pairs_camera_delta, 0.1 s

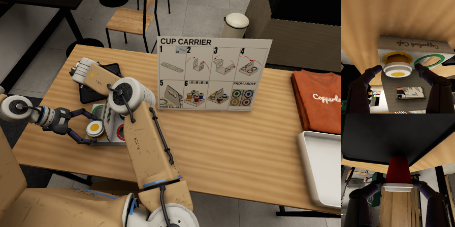R -388 -207 795, -43 -32 84, -86 43 -27, 55, tips 0 -36 146, 0 36 146. L -289 57 659, 58 30 76, -18 -86 48, 75, tips 0 46 146, 0 -45 147. Base. Camera 678, 3 -49 -87

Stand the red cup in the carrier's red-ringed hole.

R: position x=+2 y=-20 z=-38 rotation rx=+0.0 ry=-0.3 rz=-0.7 grip=-15 thumb thumb_x=+0 thumb_y=+6 thumb_z=-1 index index_x=+0 index_y=-11 index_z=-2 | L: position x=-7 y=-7 z=-13 grip=+3 thumb thumb_x=+0 thumb_y=+2 thumb_z=+0 index index_x=+0 index_y=-1 index_z=+0 | base forward=+0 left=+0 turn_left=+0.0
